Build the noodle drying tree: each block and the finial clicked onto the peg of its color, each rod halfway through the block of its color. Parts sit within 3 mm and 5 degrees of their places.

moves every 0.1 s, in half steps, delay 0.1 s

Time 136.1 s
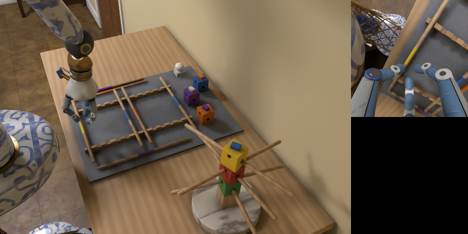C543 R431683440487599493590514541022t500481646i516509646m483510647e409549416

R492524506502502501500
hold
hold
hold
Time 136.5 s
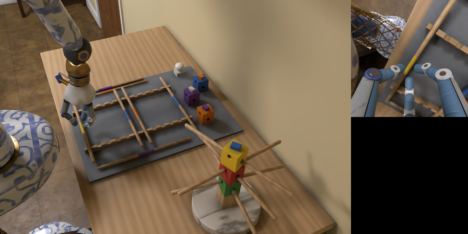C543 R429687441487599494591514540022t500481646i516509646m483510647e412552420

hold
R499516502
R499534504
R499536504
R500528500
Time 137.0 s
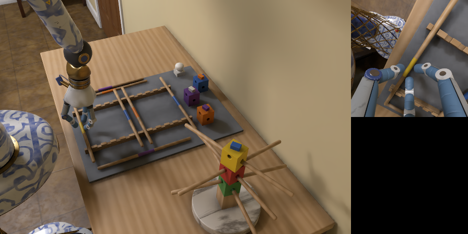C543 R429691442487599494591514540022t500481646i516509646m483510647e414554422

R501516498
hold
hold
hold
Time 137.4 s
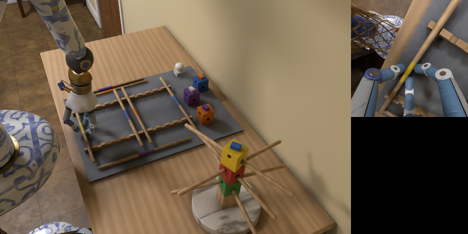C543 R429695442487599494591514540022t500481646i516509646m483510647e417556425

hold
Rt500503501i497499501m503498500
hold
Rt500503501
Rt500505499m503498499
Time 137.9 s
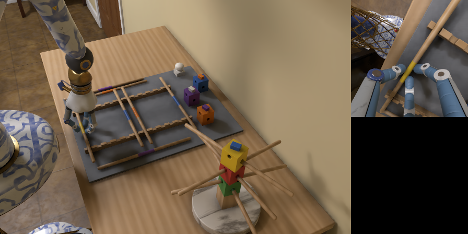C543 R429695442487599494591514540018t500483647i514509647m485509647e417556425

Ri499499499m504498498
Rt500506499m505497498
Ri499498499m505496498
Rt500505499i499497498m503496498
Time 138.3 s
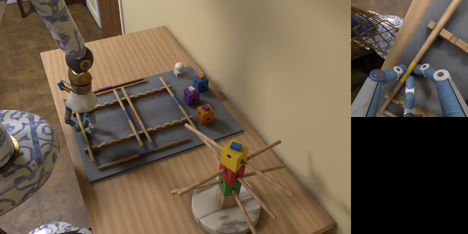C543 R429695442487599494591514540015t500486647i514509647m487509647e417556425

Rt500507497i499495498m502495498
Rt500508496m500495498
Rt500510495i499494499m499495499
hold
